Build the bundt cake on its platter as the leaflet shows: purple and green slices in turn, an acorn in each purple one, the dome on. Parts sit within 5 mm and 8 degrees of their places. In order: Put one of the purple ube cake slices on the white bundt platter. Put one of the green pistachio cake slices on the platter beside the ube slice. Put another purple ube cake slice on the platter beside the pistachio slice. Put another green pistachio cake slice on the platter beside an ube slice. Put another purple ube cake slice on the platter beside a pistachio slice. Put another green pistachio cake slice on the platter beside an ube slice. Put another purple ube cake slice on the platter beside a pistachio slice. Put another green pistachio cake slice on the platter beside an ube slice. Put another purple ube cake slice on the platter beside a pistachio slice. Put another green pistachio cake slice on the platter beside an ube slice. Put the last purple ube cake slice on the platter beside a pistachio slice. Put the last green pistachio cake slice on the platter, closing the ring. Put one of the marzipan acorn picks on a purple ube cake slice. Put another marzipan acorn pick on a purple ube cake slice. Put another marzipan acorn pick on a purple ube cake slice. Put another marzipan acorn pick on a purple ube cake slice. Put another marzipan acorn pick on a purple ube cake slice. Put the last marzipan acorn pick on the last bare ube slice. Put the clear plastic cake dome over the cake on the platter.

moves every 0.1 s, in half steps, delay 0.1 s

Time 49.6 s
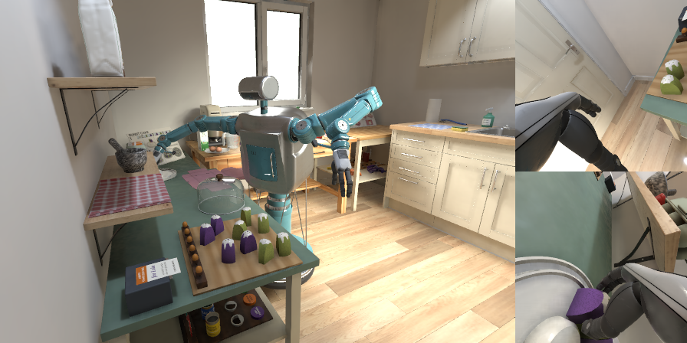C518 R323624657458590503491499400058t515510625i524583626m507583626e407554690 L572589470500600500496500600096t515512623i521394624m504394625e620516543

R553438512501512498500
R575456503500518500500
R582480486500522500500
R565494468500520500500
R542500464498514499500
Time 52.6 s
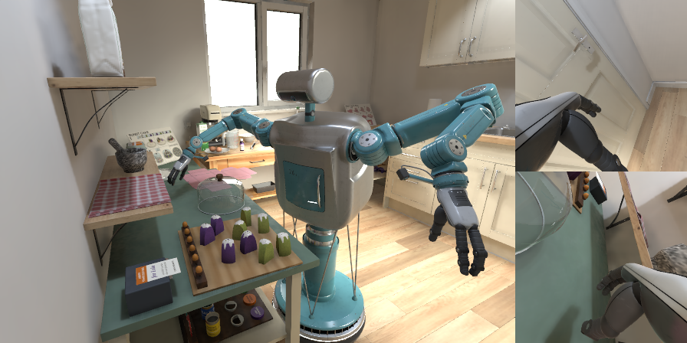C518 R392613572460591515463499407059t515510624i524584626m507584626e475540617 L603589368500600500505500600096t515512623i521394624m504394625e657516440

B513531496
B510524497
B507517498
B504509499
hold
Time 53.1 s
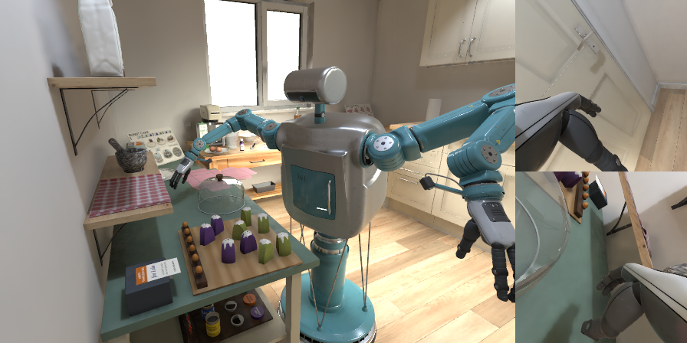C518 R398613559461591515462499407059t515510624i524584626m507584626e483540602 L606589353500600500507500600096t515512623i521394624m504394625e662516422

hold
hold
hold
hold
hold
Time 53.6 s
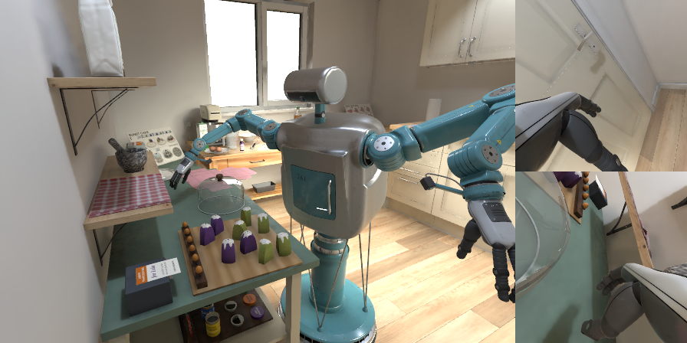C518 R398613559461591515462499407059t515510624i524584626m507584626e483540601 L606589354500600500506500600096t515512623i521394624m504394625e662516422

R509500482500508500500
R516500462500516500500
R518500451500518500500e479448475
R517502450500516500500e483474483
R514502451498516499500e491512498
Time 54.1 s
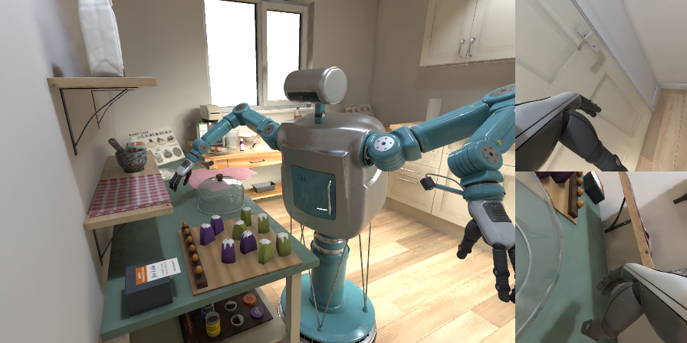C518 R401614552463591520453500412059t515510624i524584626m507584626e481533598 L606589353500600500506500600096t515512623i521394624m504394625e662516422

R511498454498516499500e494532505
R516498447500520500500e489542505
R529502420500532500500
R541500396500542500500
R554498393500548500500
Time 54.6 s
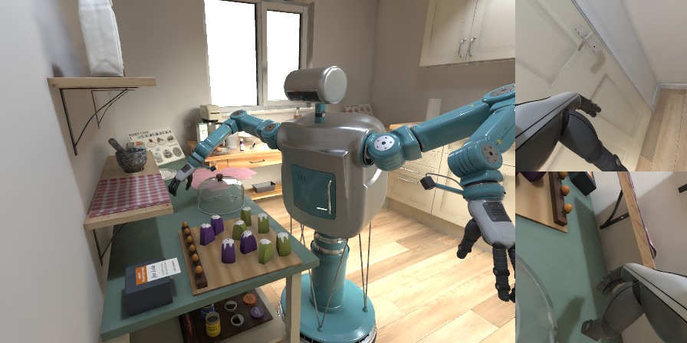C518 R407614535469591527435500424059t515510624i524584626m507584626e476541597 L606589354500600500506500600096t515512623i521394624m504394625e662516422

R566498400500550500500
R576498410500550500500
R585500418500550500500
R591500423503550500500e423570374
R588500431503548500500e435554366
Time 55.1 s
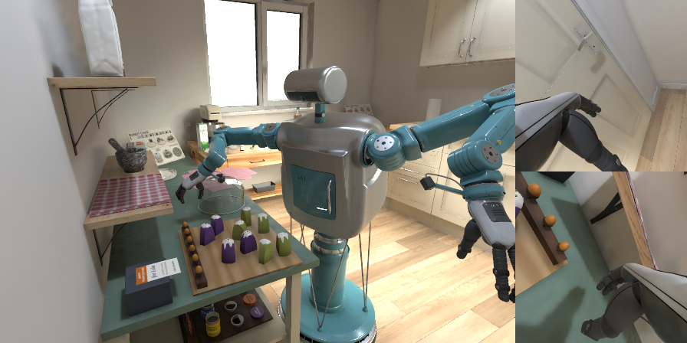C518 R428613510483591537408499461059t515510624i524584626m507584626e456558578 L606589354500600500506500600096t515512623i521394624m504394625e662516421

R569500446501536498500e452508383
R549502464502526497500e463458408
R537502473502522497500e473436415
R536500474501522498500e481442421
R546500464501526498500e487450406
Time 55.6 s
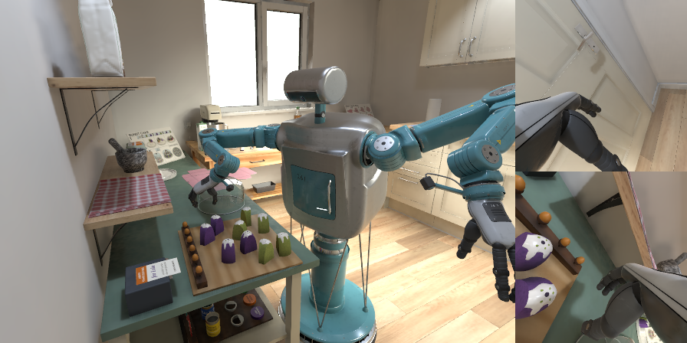C518 R444614498495591541401500488059t515510624i524584626m507584626e444557550 L606589354500600500506500600096t515512623i521394624m504394625e662516422

R566500447500536500500e496450370
R585500431500546500500e511450347
R592498426500550500500e529450345
R590498427500550500500e544452359
R587500432500546497500e553454380
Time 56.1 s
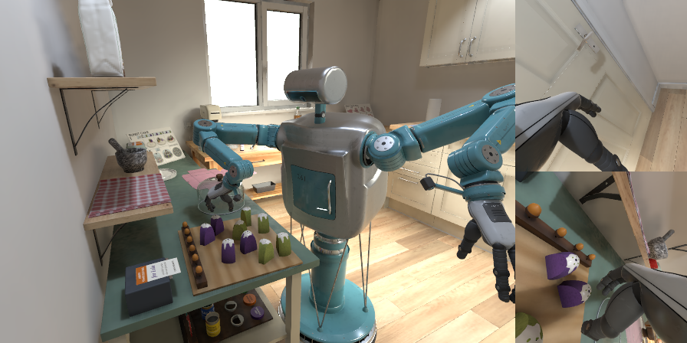C518 R467613481511591539405499530059t515510624i524584626m507584626e448541508 L606589354500600500506500600096t515512623i521394624m504394625e662516422

R575500441500540497500e552460409
R554500457498530499500e543470438
R533500475498518499500e530478462
R515500489498508499500e520482480
R506500495e510484493
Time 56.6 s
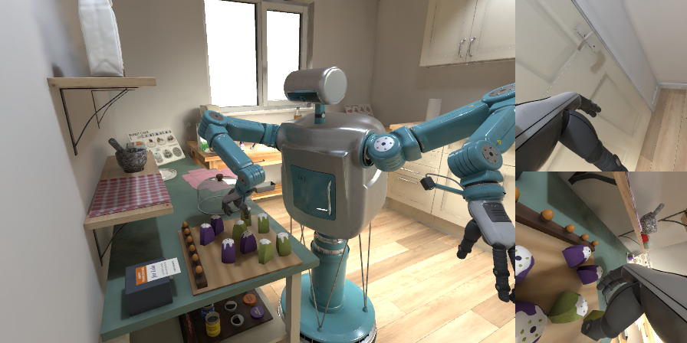C518 R480613471520591536414499551059t515510624i524584626m507584626e457534493 L606589354500600500506500600096t515512623i521394624m504394625e662516422

hold
hold
hold
hold
hold
hold
